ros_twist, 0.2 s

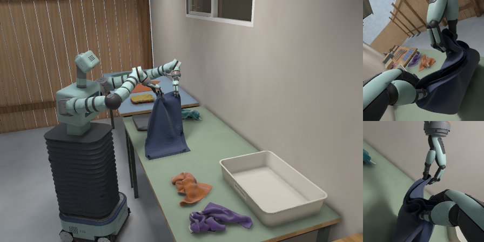R 548 67 327, 6 2 -100, 96 28 6, 0, tips 14 52 100, 18 65 105, 3 64 106. L 653 158 327, 2 -6 -100, -31 95 -6, 0, tips 15 -54 99, 18 -66 105, 4 -66 105. Base. Camera 1120 -1729 939, -21 90 -38, 98 21 -3

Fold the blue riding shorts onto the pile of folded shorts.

right_twist: {linear: {x: 0.021, y: -0.062, z: 0.157}, angular: {x: 0.01, y: 0.00, z: 0.16}}
right_gripper: {position: 0.000}
right_thumb: {thumb_x: 0.000, thumb_y: 0.000, thumb_z: 0.000}
right_index: {index_x: 0.000, index_y: 0.000, index_z: 0.000}
right_middle: {middle_x: 0.000, middle_y: 0.000, middle_z: 0.000}
left_twist: {linear: {x: 0.001, y: -0.046, z: 0.155}, angular: {x: -0.01, y: 0.02, z: 0.16}}
left_gripper: {position: 0.000}
left_thumb: {thumb_x: 0.000, thumb_y: 0.000, thumb_z: 0.000}
left_index: {index_x: 0.000, index_y: 0.000, index_z: 0.000}
left_middle: {middle_x: 0.000, middle_y: 0.000, middle_z: 0.000}
cmd_vel: {linear: {x: 0.000, y: 0.000}, angular: {z: 0.00}}
